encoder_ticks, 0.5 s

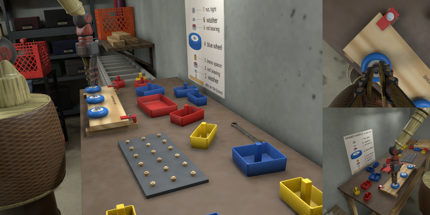R joints -26 -9 35 117 0 36 165, 373 168 92, 0 0 -100, 66 -75 0, 12. Torso joints 207. Base. Camera 176 -1215 387, 34 89 -31, 92 -38 -7
1751,1948,2450,3384,2046,2457,3924,12,207,0,0,2048

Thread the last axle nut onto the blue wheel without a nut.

1751,1944,2452,3389,2046,2451,3735,27,207,0,0,2048
